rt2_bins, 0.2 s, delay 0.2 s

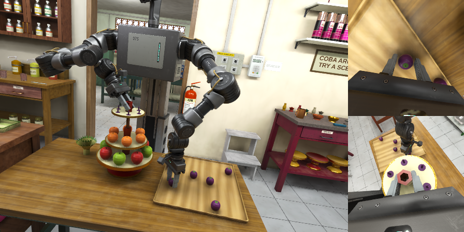R 384 46 326, 5 67 -74, 100 -8 0, 29. L 427 303 28, 0 0 -100, -72 -69 0, 46. Base. Camera 1208 440 578, -94 -20 -29, -25 96 13

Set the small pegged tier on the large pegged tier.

0 127 128 109 128 128 128 255 128 128 128 128 128 128 148 128 128 128
